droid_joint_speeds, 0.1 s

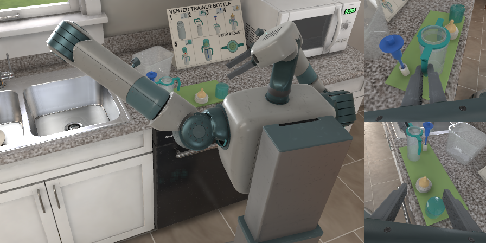R joints 50 30 -22 123 -99 94 -4, 563 -78 170, 25 72 -65, 95 -32 1, 76. L joints -38 133 6 121 -137 -15 55, 579 253 95, 40 -65 -64, -82 -57 6, 11. Torso joints 689. Base. Camera -729 523 1008, 75 -23 -62, -27 -96 3

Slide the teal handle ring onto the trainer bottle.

[0.00, 0.00, 0.00, 0.00, 0.00, 0.00, 0.00, 0.41, -0.03, -0.01, 0.02, -0.01, 0.01, 0.01, -0.02, 1.00, 0.000, 0.000, 0.000, 0.00]
